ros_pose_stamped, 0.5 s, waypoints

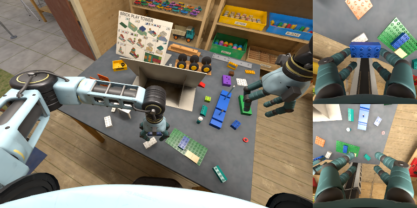R 363 -290 1132, -1 -1 -100, -25 -97 1, 44, tips 19 -30 131, 19 30 131, -19 30 131, -19 -30 131. L 320 26 938, -10 0 -100, 8 -100 -1, 60, tips 19 38 131, 19 -37 131, -19 -27 130, -19 27 131. Base. Head 4 56. Camera 124 4 1466, 56 4 -83, 7 -100 0
right_pose: {position: {x: 0.3625, y: -0.2902, z: 1.1316}, orientation: {x: 0.992, y: -0.126, z: -0.004, w: 0.004}}
right_gripper: {position: 0.0437}
right_thumb: {thumb_x: 0.0189, thumb_y: -0.0300, thumb_z: 0.1306}
right_index: {index_x: 0.0186, index_y: 0.0299, index_z: 0.1309}
right_middle: {middle_x: -0.0186, middle_y: 0.0298, middle_z: 0.1309}
right_ring: {ring_x: -0.0186, ring_y: -0.0298, ring_z: 0.1307}
left_pose: {position: {x: 0.3201, y: 0.0262, z: 0.9382}, orientation: {x: -0.998, y: -0.039, z: 0.048, w: 0.004}}
left_gripper: {position: 0.0595}
left_thumb: {thumb_x: 0.0186, thumb_y: 0.0384, thumb_z: 0.1311}
left_index: {index_x: 0.0186, index_y: -0.0374, index_z: 0.1312}
left_middle: {middle_x: -0.0186, middle_y: -0.0272, middle_z: 0.1304}
left_ring: {ring_x: -0.0186, ring_y: 0.0272, ring_z: 0.1306}
base: {forward: 0.0000, left: 0.0000, turn_left: 0.000}
head: {pan: 0.072, tilt: 0.978}

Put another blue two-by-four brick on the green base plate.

right_pose: {position: {x: 0.3626, y: -0.2905, z: 1.1315}, orientation: {x: 0.992, y: -0.126, z: -0.004, w: 0.003}}
right_gripper: {position: 0.0436}
right_thumb: {thumb_x: 0.0190, thumb_y: -0.0302, thumb_z: 0.1306}
right_index: {index_x: 0.0186, index_y: 0.0297, index_z: 0.1310}
right_middle: {middle_x: -0.0186, middle_y: 0.0301, middle_z: 0.1310}
right_ring: {ring_x: -0.0186, ring_y: -0.0301, ring_z: 0.1307}
left_pose: {position: {x: 0.3433, y: -0.0396, z: 0.9347}, orientation: {x: -0.870, y: 0.491, z: 0.043, w: 0.024}}
left_gripper: {position: 0.0445}
left_thumb: {thumb_x: 0.0185, thumb_y: 0.0347, thumb_z: 0.1311}
left_index: {index_x: 0.0186, index_y: -0.0297, index_z: 0.1309}
left_middle: {middle_x: -0.0186, middle_y: -0.0295, middle_z: 0.1307}
left_ring: {ring_x: -0.0186, ring_y: 0.0298, ring_z: 0.1308}
